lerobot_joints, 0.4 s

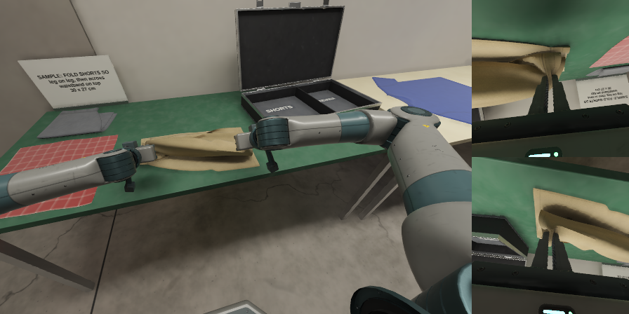R joints 82 46 -86 133 -142 89 -94, 634 -189 100, 73 0 -69, 0 100 0, 9. L joints 77 43 -91 118 17 -76 87, 737 188 73, 87 0 -50, 0 100 0, 10. Torso joints 595. Base. Head -14 43. Camera 136 -21 525, 71 -18 -68, -25 -97 0
{"right_j1.pos": 82.3, "right_j2.pos": 45.6, "right_j3.pos": -86.2, "right_j4.pos": 132.6, "right_j5.pos": -142.0, "right_j6.pos": 89.2, "right_j7.pos": -94.1, "right_grip.pos": 7, "left_j1.pos": 77.4, "left_j2.pos": 42.7, "left_j3.pos": -91.3, "left_j4.pos": 118.5, "left_j5.pos": 16.7, "left_j6.pos": -76.0, "left_j7.pos": 86.8, "left_grip.pos": 8, "t1.pos": 594.9, "forward.pos": 0.0, "left.pos": 0.0, "turn_left.pos": 0.0, "pan.pos": -14.4, "tilt.pos": 43.0}

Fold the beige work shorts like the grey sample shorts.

{"right_j1.pos": 77.2, "right_j2.pos": 46.4, "right_j3.pos": -89.4, "right_j4.pos": 135.6, "right_j5.pos": -152.0, "right_j6.pos": 89.4, "right_j7.pos": -90.8, "right_grip.pos": 4, "left_j1.pos": 72.4, "left_j2.pos": 43.3, "left_j3.pos": -92.6, "left_j4.pos": 119.9, "left_j5.pos": 3.0, "left_j6.pos": -76.4, "left_j7.pos": 91.0, "left_grip.pos": 4, "t1.pos": 595.0, "forward.pos": 0.0, "left.pos": 0.0, "turn_left.pos": 0.0, "pan.pos": -14.5, "tilt.pos": 43.0}
